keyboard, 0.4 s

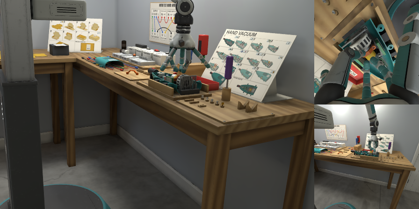R 109 224 1360, 0 100 0, -49 0 87, 20, tips 0 -18 147, 113 -37 129, 11 14 146, -10 15 147, -112 -37 130. Base. Camera 1179, 1 27 96, 100 -4 0

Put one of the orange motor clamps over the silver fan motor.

> x20 thumb 0 10 1 index 2 -1 -3 middle -7 -9 -1 ring 6 -9 -1 little 1 0 0
